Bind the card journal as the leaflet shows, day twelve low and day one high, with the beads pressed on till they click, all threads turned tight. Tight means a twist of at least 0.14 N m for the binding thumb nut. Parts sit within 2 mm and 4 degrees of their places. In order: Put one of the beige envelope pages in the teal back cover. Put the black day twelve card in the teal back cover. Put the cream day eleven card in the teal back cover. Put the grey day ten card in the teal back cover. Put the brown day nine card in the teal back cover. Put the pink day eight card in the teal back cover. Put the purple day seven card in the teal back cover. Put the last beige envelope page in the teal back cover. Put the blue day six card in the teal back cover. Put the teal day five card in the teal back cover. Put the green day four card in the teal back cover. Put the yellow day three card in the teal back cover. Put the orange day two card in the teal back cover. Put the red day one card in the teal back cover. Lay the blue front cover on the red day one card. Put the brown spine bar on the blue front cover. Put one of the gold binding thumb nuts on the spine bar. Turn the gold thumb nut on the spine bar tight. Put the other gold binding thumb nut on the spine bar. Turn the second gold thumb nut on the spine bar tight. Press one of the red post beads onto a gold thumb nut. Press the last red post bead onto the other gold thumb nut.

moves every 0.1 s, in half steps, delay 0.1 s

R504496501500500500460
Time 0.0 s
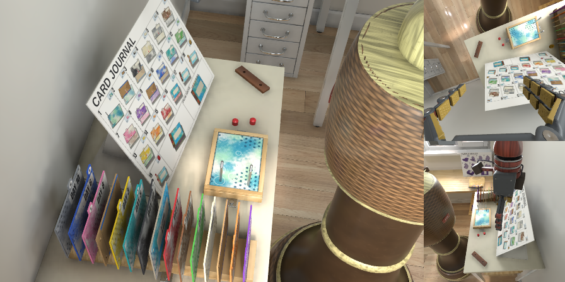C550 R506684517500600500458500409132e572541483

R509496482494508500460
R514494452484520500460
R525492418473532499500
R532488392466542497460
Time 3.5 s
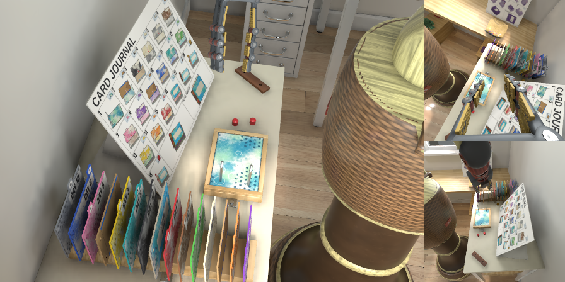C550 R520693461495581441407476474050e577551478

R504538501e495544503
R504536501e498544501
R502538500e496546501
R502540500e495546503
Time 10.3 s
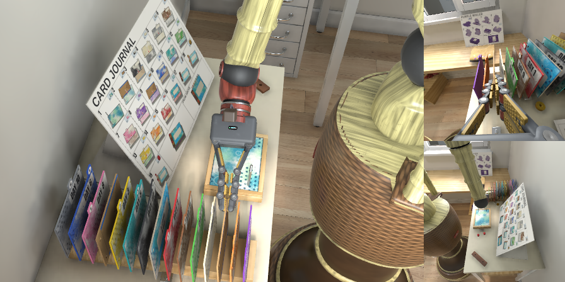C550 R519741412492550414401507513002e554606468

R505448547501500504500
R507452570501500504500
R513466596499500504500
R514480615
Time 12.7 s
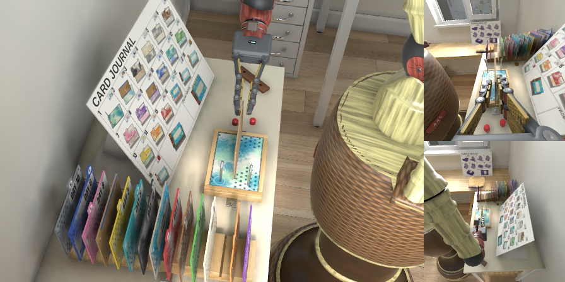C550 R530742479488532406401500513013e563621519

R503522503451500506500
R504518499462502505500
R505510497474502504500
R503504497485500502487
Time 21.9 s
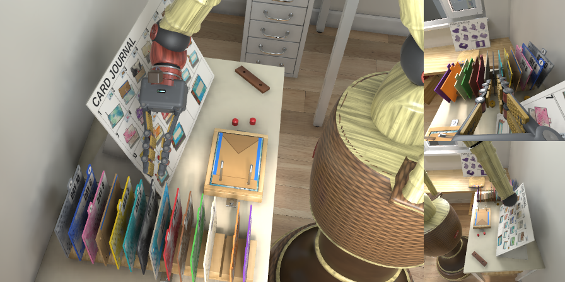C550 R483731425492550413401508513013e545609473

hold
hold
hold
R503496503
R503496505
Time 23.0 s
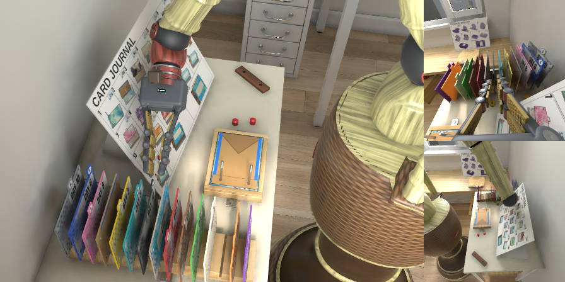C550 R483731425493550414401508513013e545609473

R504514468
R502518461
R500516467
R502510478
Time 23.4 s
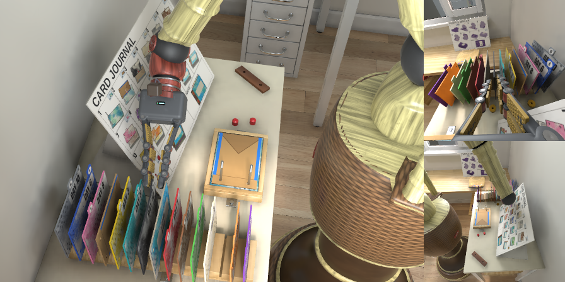C550 R483735417493550414401508513013e543611469

R502502492
R502498499
hold
R502496500500500500487
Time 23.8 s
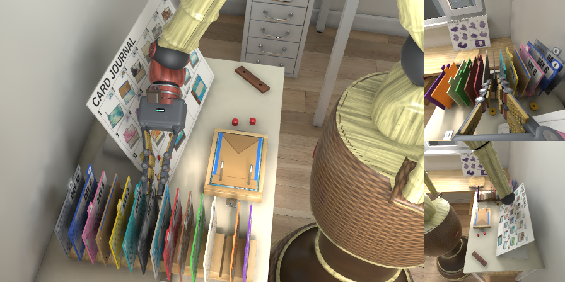C550 R483736416493550413401508513013e543612469

hold
hold
hold
hold
hold
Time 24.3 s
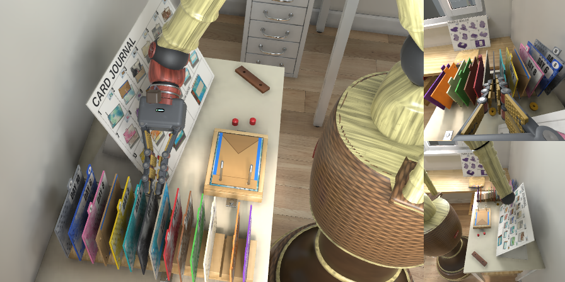C550 R483736416493550414401508513003e543612469

hold
hold
hold
hold
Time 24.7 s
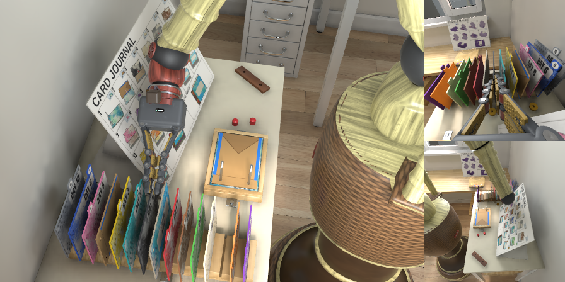C550 R483736416492550414401507513002e543612469

R502476509
R501452519
R503424536500500500500
R507410553
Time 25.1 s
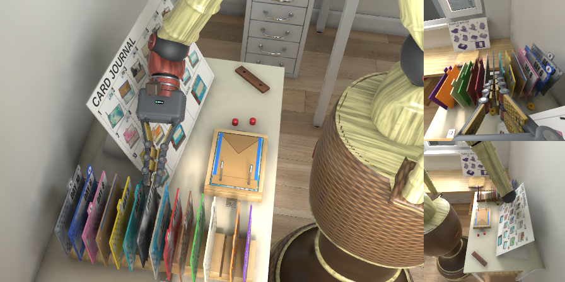C550 R483727420492550414401508513002e547607470

R507402570500500502500
R513404580
R526416583500498502500
R545434584499498504500
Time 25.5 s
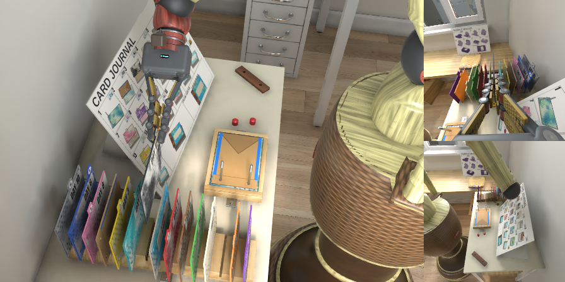C550 R486709435491550414401506513002e559596476

R565460583499498504500
R585486580501498504500
R595514574501498504500
R598532570
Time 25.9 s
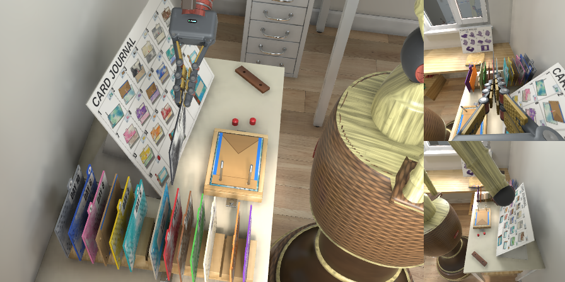C550 R501705452489550414401502514002e570591482

R600544569500498502500
R597550566
R591558563501498502500
R577564561
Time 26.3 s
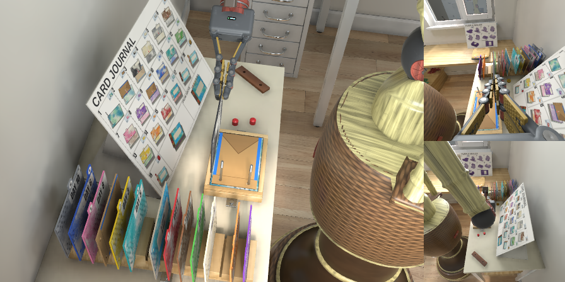C550 R521716466488549414401500514002e574594492

R558574556
R539582549
R525578537
R516566527
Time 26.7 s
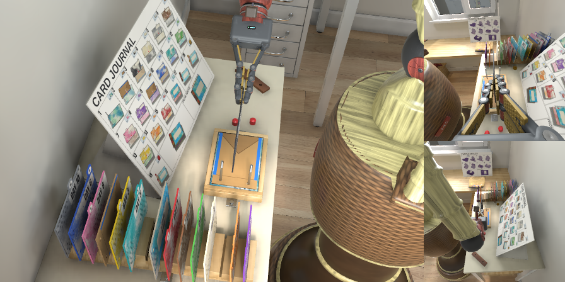C550 R529732477489549414401500513002e571604505

R511544513
R505524505502500500510
R502510500502500500507
hold
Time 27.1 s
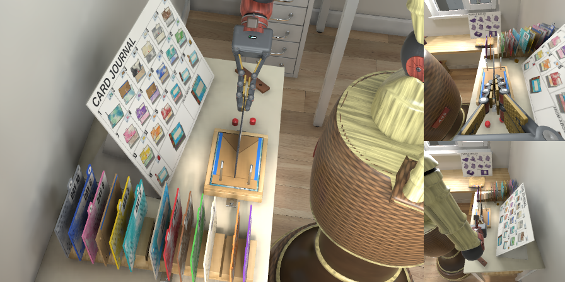C550 R530739479489550414401500513002e568609509

hold
hold
hold
hold
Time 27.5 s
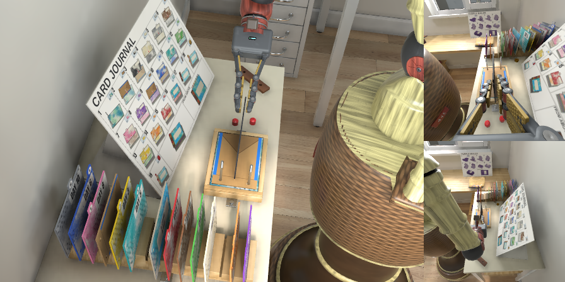C550 R530739479489550414401500513013e568609509

hold
R502498499498500501500
R502506499483500504500
R502514500466500504500
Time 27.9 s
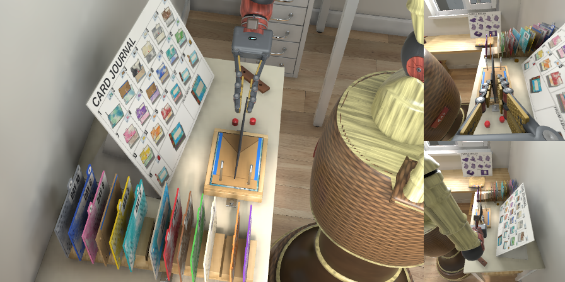C550 R530739478488546412401499513013e567611511

R501524502451500506500
R501526502445500506500
R504524499451502506500
R503516497461502507500
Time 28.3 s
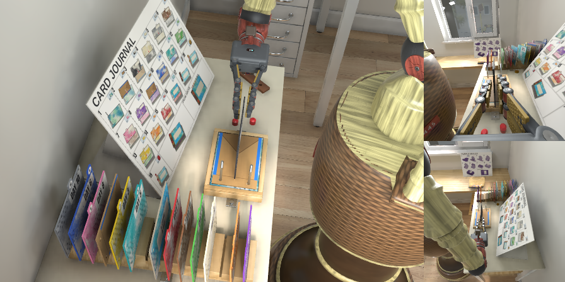C550 R530745480488513402401500513013e559636526

R503508497474502504500
R503504497487500503487
R500500498496500501500
hold
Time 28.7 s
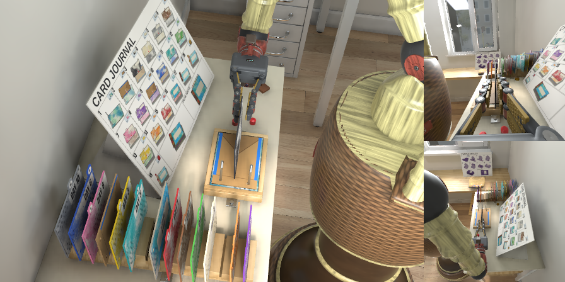C550 R531746479487500401401500513013e556645529

hold
hold
hold
hold
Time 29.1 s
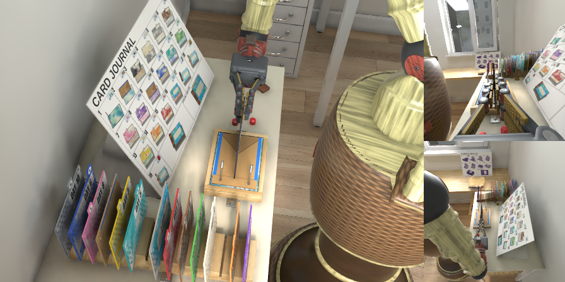C550 R530747479487500401401500513002e556645529

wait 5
R501498496
hold
hold
hold
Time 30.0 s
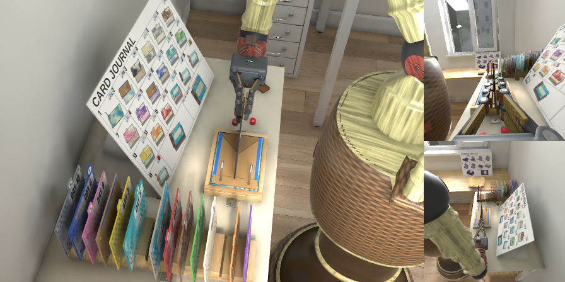C550 R530747479487500401401500513002e556645529

R500488498499500487500
R499480498499500471500
R499476498499502446500
R499476498498502427500
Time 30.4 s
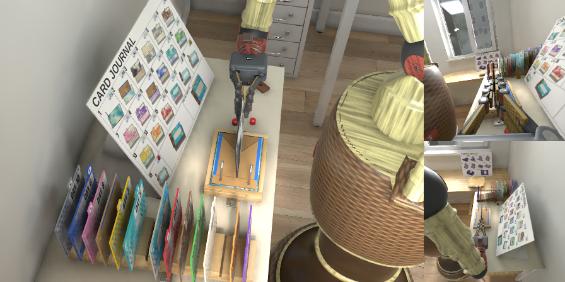C550 R530744479487502401403521513002e557641528

R496476499497504415500
R496478501496504410500
R496480499497506408500
R496478499497508408500
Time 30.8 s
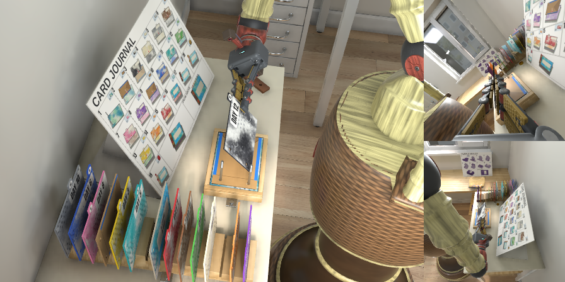C550 R529740479487508401435575515002e557634527

R496478499499510409500
R497480497498512413500
R497486489497510431500
R497494481498506452500
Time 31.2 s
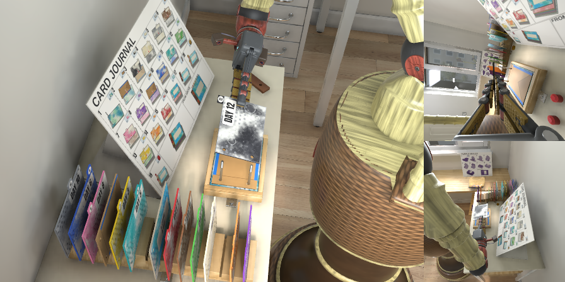C550 R528736478487514402490598516002e558627524

R496500476498502475500
R498502477501502490500
R500500484
hold
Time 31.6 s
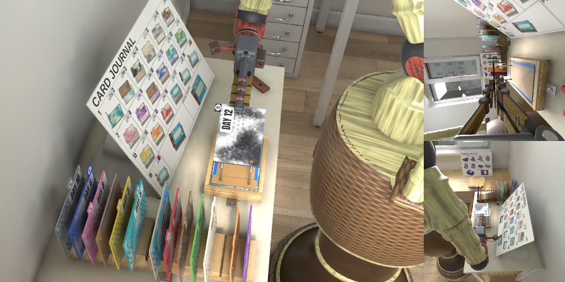C550 R527737474487515402502599515002e556626522

hold
R502498500
hold
hold
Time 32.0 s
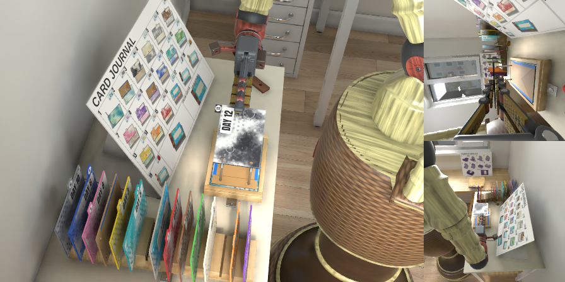C550 R527737474487516402502599515002e556626522

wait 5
R502500499
R503504497
R503510497
R502516499
R502516499
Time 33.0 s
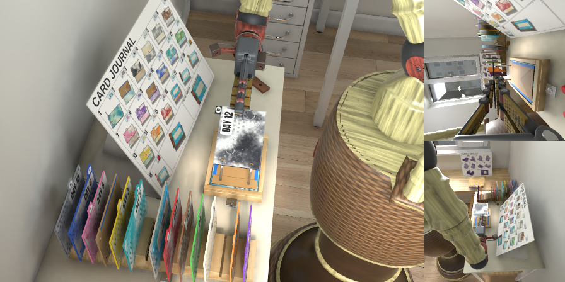C550 R527739474487515402502599515002e555628523

R502512499
R502506499
hold
hold
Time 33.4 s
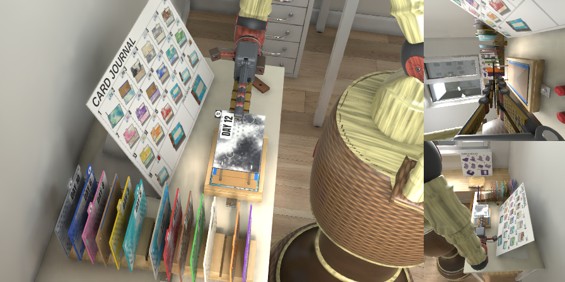C550 R527742474487515402502599515002e555630523

hold
R500518498
R500538498
R500552498
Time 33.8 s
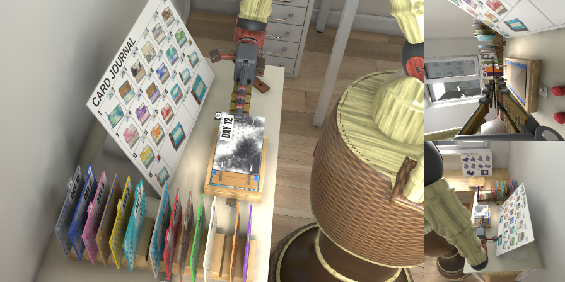C550 R527746474487515402502599515002e553634525

R502552500500500500500
R502540499
R502526499502500500510
R502510499502500500507
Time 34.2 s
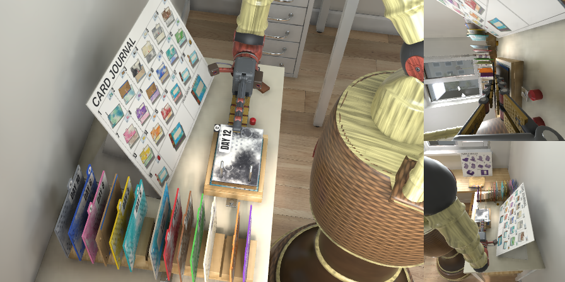C550 R527755474487515402502599515002e551642527

hold
R500498498
R500498498
hold
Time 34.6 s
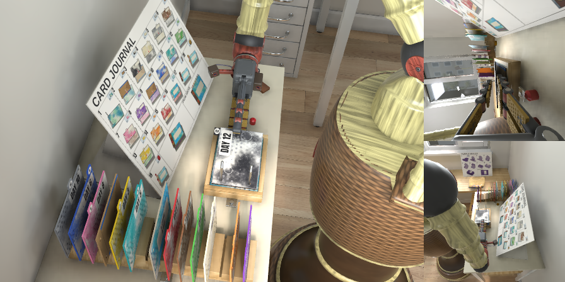C550 R527756474487515402502599515013e551643527

hold
hold
R503496513
R505496528
R506496541
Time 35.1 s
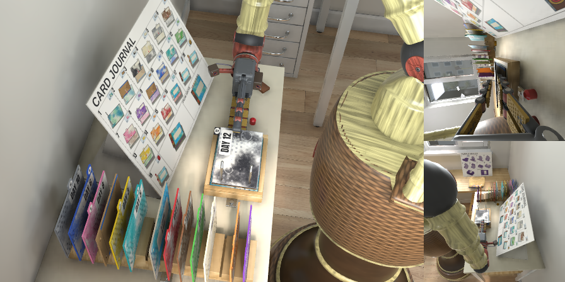C550 R528755477487515402502599515013e552643529

R506494541501500502500
R498480508506496516500
R491462465512492534500
R481444429520488551500
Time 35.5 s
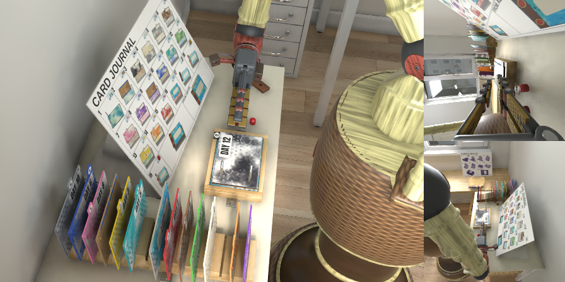C550 R527752479488518402490598519013e553638527

R477432414525484562500
R474428407526480567500
R475430405524476568500
R474438400524474568500
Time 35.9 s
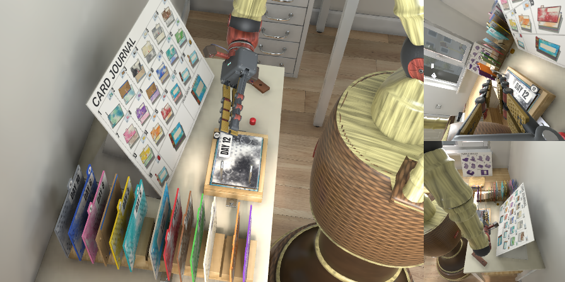C550 R522738460489530405445577531013e554617507

R475450397524472568500
R476466393524470566500
R478482391524468566500
R486502395521468561500
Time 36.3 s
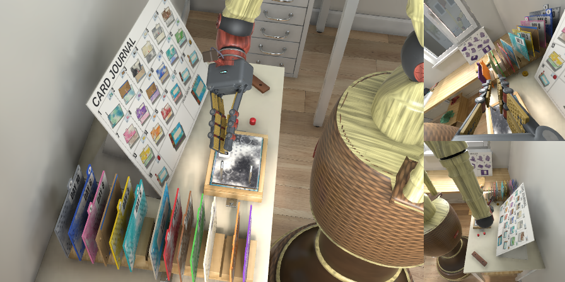C550 R516731437492543410411537526013e557604485

R491514407518472552500
R495518433511480536500
R496516458507490520500
R501508482502496509500
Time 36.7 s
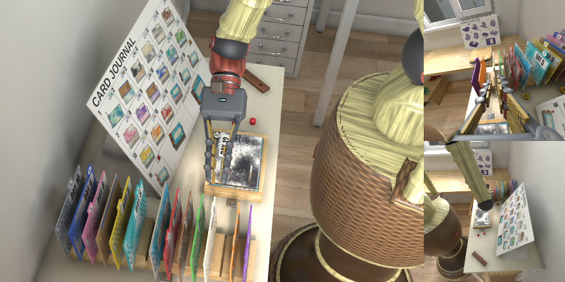C550 R514735421493550414401509513013e557604473

hold
hold
R502498500
R502500499
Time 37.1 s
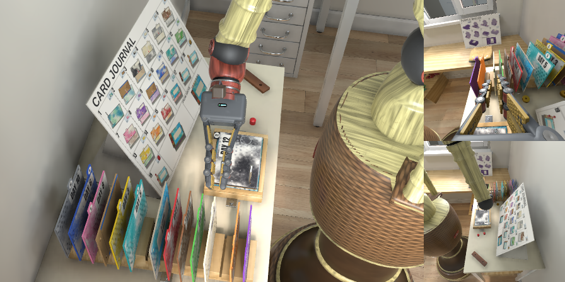C550 R514736421493549413401508513013e556604473

R501504488
R502512476
R501518465
R501520463
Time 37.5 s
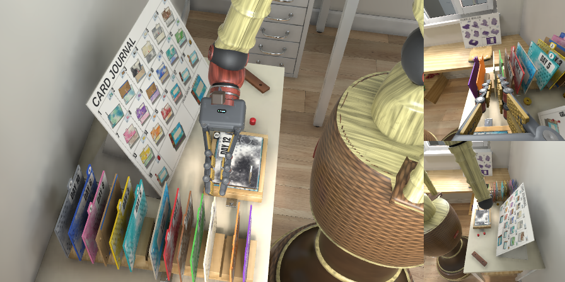C550 R514738416493549413401508513013e554606470

R501514473
R502506486
R501498496
hold
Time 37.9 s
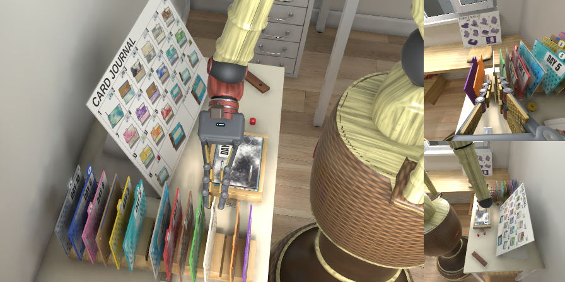C550 R513741412493549413401508513013e552608468

hold
R502498500500500500487
hold
hold
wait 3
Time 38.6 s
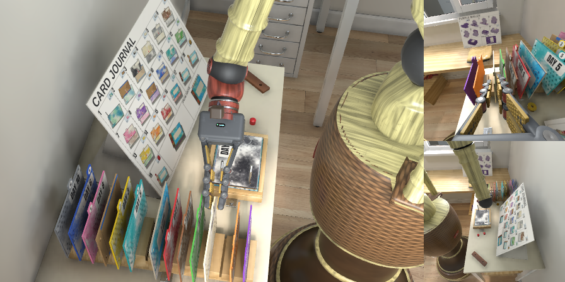C550 R513741412493549413401508513005e552608468

hold
hold
hold
hold
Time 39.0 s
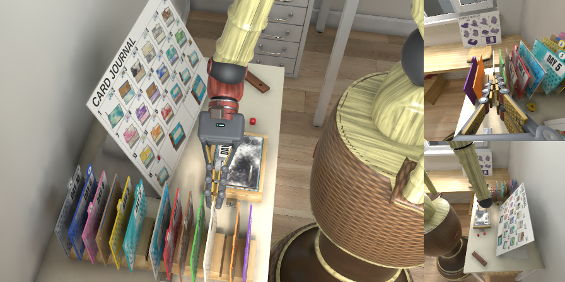C550 R513741412492549413401508513002e552608468

hold
hold
R505494503
hold
R503496503500500500500
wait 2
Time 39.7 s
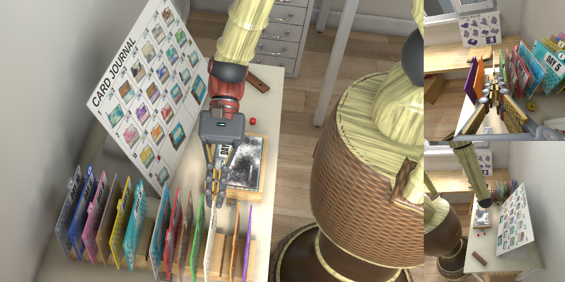C550 R513741412492549413401507513002e553608468

R504476509
R505456522
R512438549
R518436573500500502500
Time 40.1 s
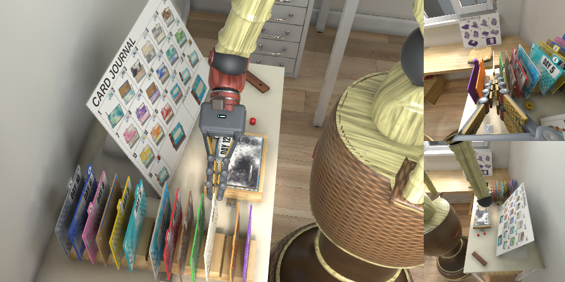C550 R514734417492550414401507513002e558602470

R527446596499500504500
R534460610499498504500
R535480621501498504500
R534496624501498504500
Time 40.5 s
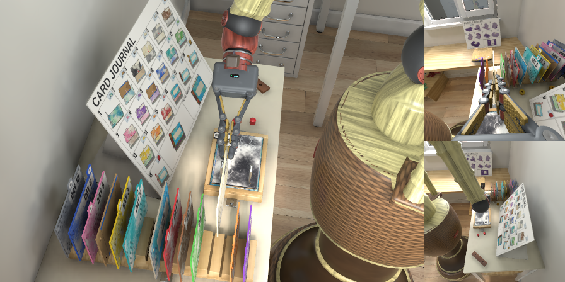C550 R521725439490550414401504514002e568596481

R532508624
R531516621500498502500
R530526615501498502500
R529534604501498502500
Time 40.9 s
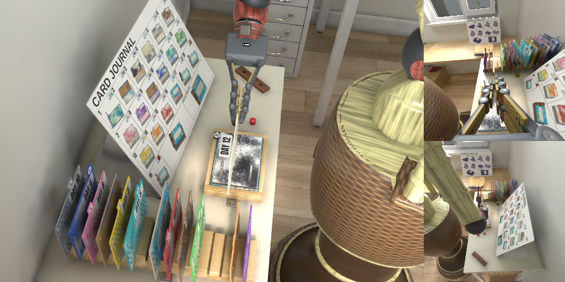C550 R527729465489549414401502513002e570600497

R522540582501500502500
R516540558501500502500
R509532529
R505520512502498500510
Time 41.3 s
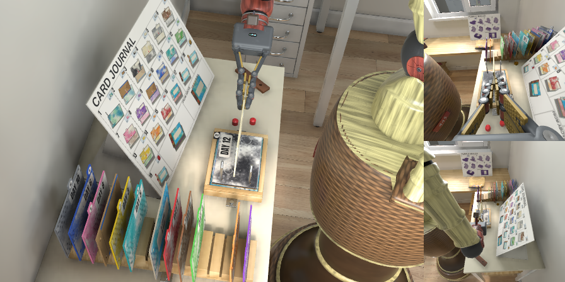C550 R530737478488549414401500513002e569607508

R502510500502500500507
hold
hold
hold
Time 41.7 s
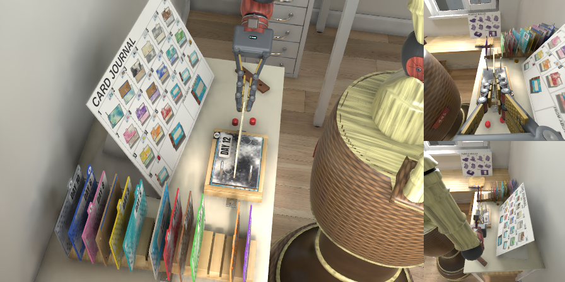C550 R531738478488550414401500513013e569608508

hold
R502498500498500501500
R502506500483500502500
R502514500466500504500
